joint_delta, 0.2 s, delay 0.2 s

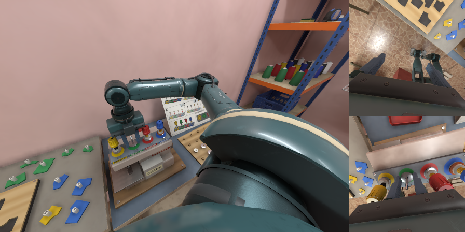R joints 86 52 -81 117 90 -96 85, 402 -199 983, 0 1 -100, -34 -94 -1, 31. L joints -6 114 26 123 120 -92 40, 323 329 1112, 0 0 -100, 0 -100 0, 110. Torso joints 397. Base. Head -51 37. Camera 84 -67 1339, 50 -62 -60, -78 -63 0

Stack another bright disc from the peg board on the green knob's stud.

R501500501500501499500510 E501500
